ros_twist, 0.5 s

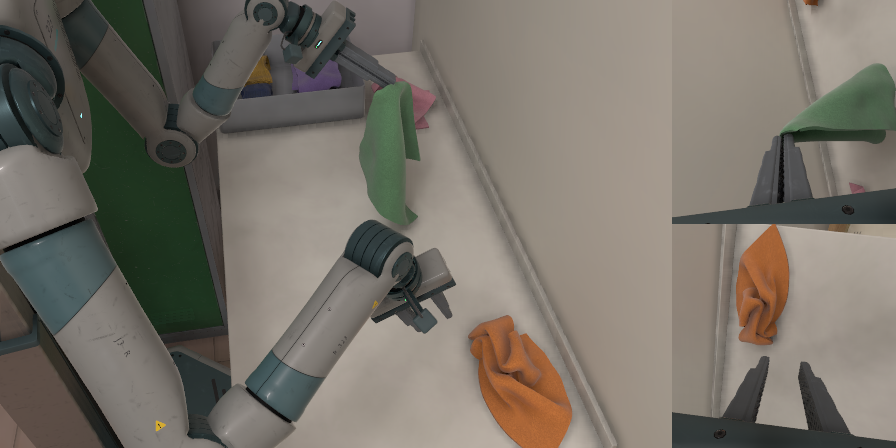R 571 -329 170, 42 13 -90, -91 6 -42, 40. L 644 85 333, 77 -27 -58, -56 16 -81, 3. Base. Camera 258 -855 1029, 20 65 -73, 95 -30 -1

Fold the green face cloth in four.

right_twist: {linear: {x: 0.000, y: 0.000, z: 0.000}, angular: {x: 0.00, y: 0.00, z: 0.00}}
right_gripper: {position: 0.040}
left_twist: {linear: {x: 0.010, y: -0.034, z: 0.038}, angular: {x: -0.17, y: 0.25, z: 0.24}}
left_gripper: {position: 0.000}
cmd_vel: {linear: {x: 0.000, y: 0.000}, angular: {z: 0.000}}
